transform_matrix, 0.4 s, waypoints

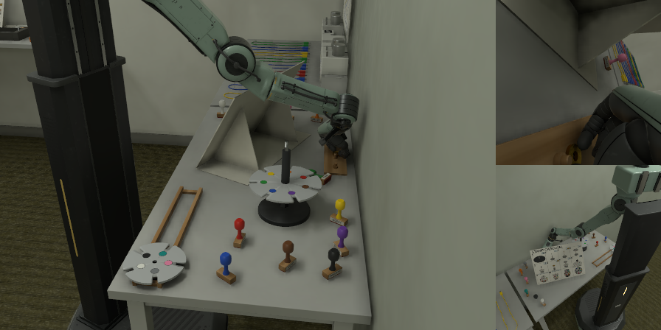R 481 484 10, 24 38 -89, -84 54 1, 10, tips 22 34 129, 24 74 131, 8 52 90, -13 48 80. Base. Camera 962 -879 728, -46 75 -47, 86 52 0
matrix: -0.488 -0.839 0.241 0.481 -0.746 0.545 0.382 0.484 -0.452 0.007 -0.892 0.010; gripper: 0.010; thumb: 0.022 0.034 0.129; index: 0.024 0.074 0.131; middle: 0.008 0.052 0.090; ring: -0.013 0.048 0.080
base: 0.000 0.000 0.000

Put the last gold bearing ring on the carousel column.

matrix: -0.488 -0.839 0.242 0.481 -0.747 0.545 0.381 0.484 -0.452 0.005 -0.892 0.013; gripper: 0.004; thumb: 0.023 0.037 0.127; index: 0.024 0.072 0.129; middle: 0.008 0.052 0.085; ring: -0.013 0.049 0.075
